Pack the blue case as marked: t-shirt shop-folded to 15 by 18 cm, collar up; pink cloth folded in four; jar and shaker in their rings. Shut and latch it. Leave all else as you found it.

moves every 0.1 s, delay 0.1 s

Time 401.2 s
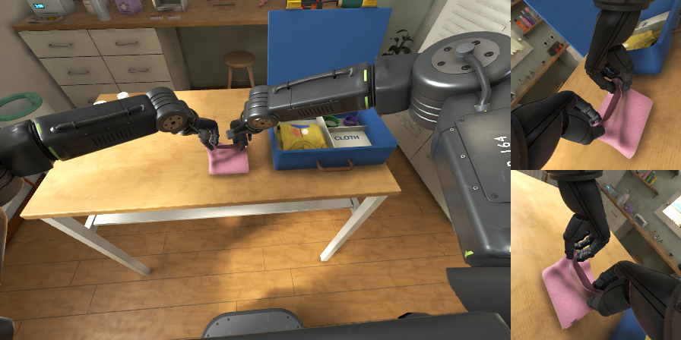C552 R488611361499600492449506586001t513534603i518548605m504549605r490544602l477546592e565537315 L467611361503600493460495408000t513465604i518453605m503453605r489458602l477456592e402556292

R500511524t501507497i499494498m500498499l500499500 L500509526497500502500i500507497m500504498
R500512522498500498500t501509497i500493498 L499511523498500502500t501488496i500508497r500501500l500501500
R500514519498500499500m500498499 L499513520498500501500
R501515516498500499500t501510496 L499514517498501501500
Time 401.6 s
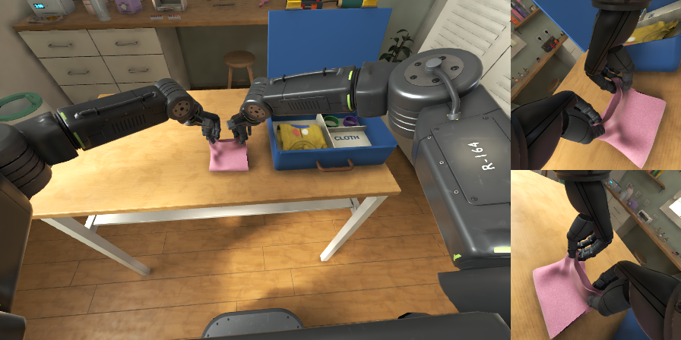C552 R488614370501599489448510585001t513535603i517548605m504548605r490544602l477545592e560542316 L467614370501599489460490409000t513464604i518453605m503454605r489458602l477457592e409557296

R501516513r500499500 L500514515m501504498
R501516511499500499500i499492497m500497499 L500515512499500501500r500501500
R501516508 L500515509500500501500
R501516506e488512500 L499514506500500501500t500490496m500504499
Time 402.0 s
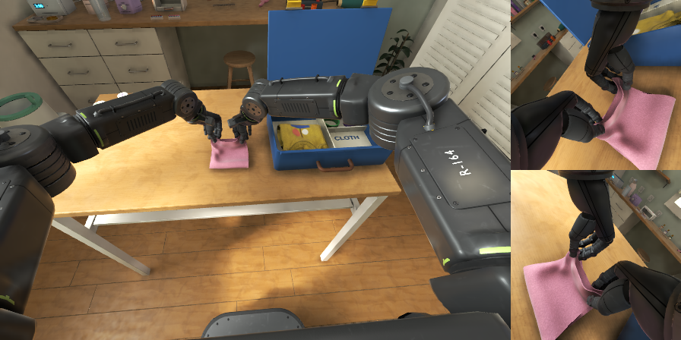C552 R488620375502599486448513585000t513535603i518548605m504548605r490543603l477545592e555549317 L467619376500599486459487410000t514463604i518453606m503453605r489459602l477457592e415561299

R500514504e489511500 L500514504t500493497i499507498m500503499
R500513502 L500513502l500501500
R501512501 L500511501t500495498i499506498
R501509500 L500508500t500493498
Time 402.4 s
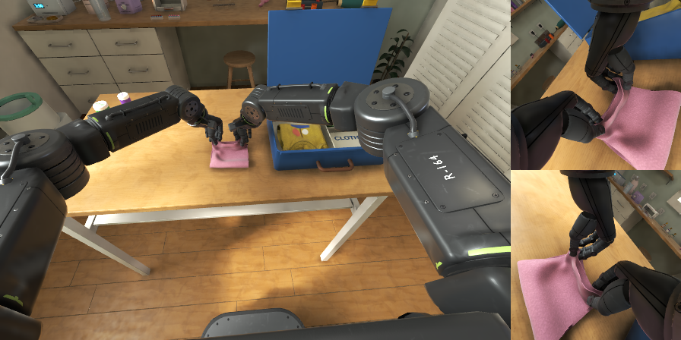C552 R488625377502599485449514585000t513535603i518548605m504548605r490543602l477545592e552552317 L467624378499599486459487410000t513464604i518453606m503454605r489460602l477458592e418563300

Li500506498
L500501499t500495498i500505498
hold
hold
hold
